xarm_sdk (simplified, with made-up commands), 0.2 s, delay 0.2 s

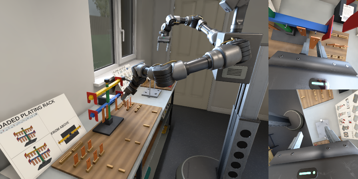R 561 -338 477, 4 38 -92, 100 -8 1, 76. L 709 223 186, 57 -2 -82, -2 -100 0, 25. Base. Camera 261 1186 654, 33 -87 -36, -93 -36 1
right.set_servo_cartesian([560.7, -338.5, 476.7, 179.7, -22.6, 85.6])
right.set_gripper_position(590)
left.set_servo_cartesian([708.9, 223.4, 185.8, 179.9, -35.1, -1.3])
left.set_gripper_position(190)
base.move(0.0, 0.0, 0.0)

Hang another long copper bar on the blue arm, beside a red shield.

right.set_servo_cartesian([560.7, -338.6, 476.7, 179.7, -22.6, 85.6])
left.set_servo_cartesian([720.4, 222.0, 181.6, 179.7, -34.6, -0.7])
left.set_gripper_position(4)
